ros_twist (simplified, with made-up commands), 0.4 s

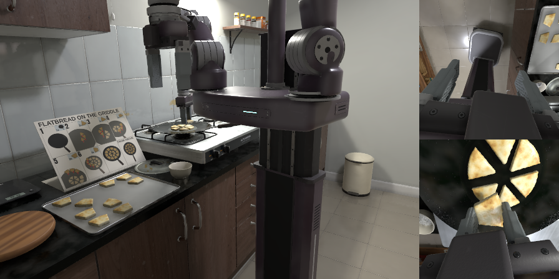R -142 -585 191, -1 1 -100, -90 -44 0, 42. L 349 6 425, 0 0 -100, 0 -100 0, 94. Base. Camera 709 532 464, -64 -72 -26, -74 67 -4

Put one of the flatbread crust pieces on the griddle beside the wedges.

right_twist: {linear: {x: -0.189, y: -0.123, z: 0.002}, angular: {x: -0.08, y: 0.25, z: -0.53}}
right_gripper: {position: 0.038}
left_twist: {linear: {x: 0.000, y: 0.000, z: 0.000}, angular: {x: 0.00, y: 0.00, z: 0.00}}
left_gripper: {position: 0.094}
cmd_vel: {linear: {x: 0.000, y: 0.000}, angular: {z: 0.000}}
